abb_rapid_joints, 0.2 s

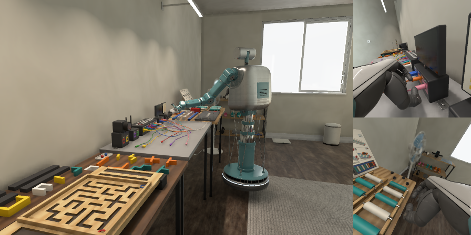R joints 32 24 -24 115 2 -98 82, 541 -235 188, 33 27 -91, 64 -77 0, 9, tips 18 30 106, 18 64 108, 6 43 74. L joints 41 13 81 63 -81 -32 96, 309 785 50, 29 57 -77, 66 -70 -28, 11, tips 17 -28 107, 17 -64 108, 7 -45 67. Torso joints 352. Base. Camera -1476 1895 436, 81 -56 -18, -57 -82 0
T_ROB_R: MoveAbsJ [31.8,23.6,-23.6,115.2,2.0,-97.9,82.3], vmax, fine, tool0;
T_ROB_R: g_MoveTo 9.0;
T_ROB_R: Set_thumb [17.6,29.9,106.1];
T_ROB_R: Set_index [17.5,64.3,108.1];
T_ROB_R: Set_middle [6.3,43.5,74.3];
T_ROB_L: MoveAbsJ [40.8,12.6,80.9,63.2,-81.5,-31.5,96.1], vmax, fine, tool0;
T_ROB_L: g_MoveTo 11.5;
T_ROB_L: Set_thumb [16.5,-27.8,107.2];
T_ROB_L: Set_index [17.5,-64.0,108.4];
T_ROB_L: Set_middle [6.5,-44.5,66.8];
Set_torso [351.9];
Set_base [0.0,0.0,0.0];

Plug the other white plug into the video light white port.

T_ROB_R: MoveAbsJ [31.9,23.6,-23.6,115.3,2.1,-98.0,82.2], vmax, fine, tool0;
T_ROB_R: Set_thumb [17.7,29.6,106.2];
T_ROB_R: Set_index [17.5,64.0,108.0];
T_ROB_R: Set_middle [6.2,43.4,73.7];
T_ROB_L: MoveAbsJ [43.9,7.4,85.1,77.2,-68.5,-31.9,76.3], vmax, fine, tool0;
T_ROB_L: g_MoveTo 9.7;
T_ROB_L: Set_thumb [17.2,-29.8,106.4];
T_ROB_L: Set_index [17.2,-65.0,108.3];
T_ROB_L: Set_middle [6.5,-44.1,72.2];
Set_base [-0.1,0.0,0.0];
